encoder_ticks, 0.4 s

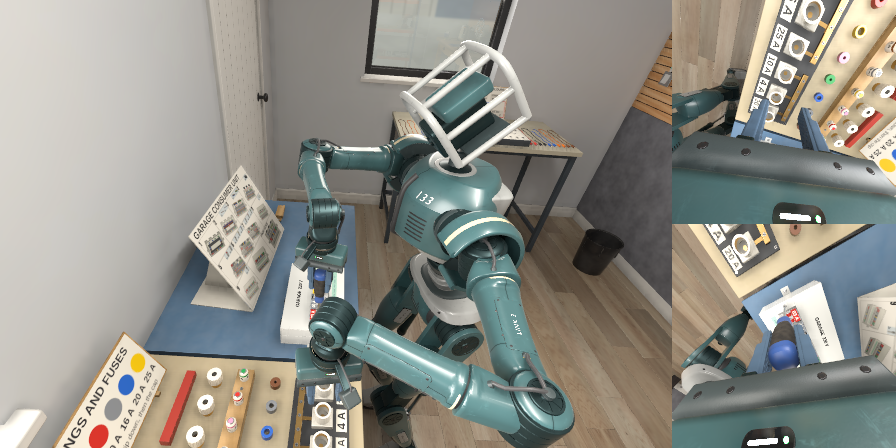R joints 98 -6 -88 84 -82 92 25, 370 123 228, 0 0 -100, 91 -42 0, 29. L joints 75 78 -68 113 -91 97 -56, 393 377 196, 2 0 -100, 100 -1 2, 42. Torso joints 452. Base. Camera 473 730 847, -17 -80 -58, -98 17 6
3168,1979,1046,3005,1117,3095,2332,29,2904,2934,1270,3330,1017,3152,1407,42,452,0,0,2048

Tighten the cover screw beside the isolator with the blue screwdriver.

3187,1982,1019,3001,1140,3068,2931,0,2904,2933,1270,3329,1017,3152,1406,42,452,0,0,2048
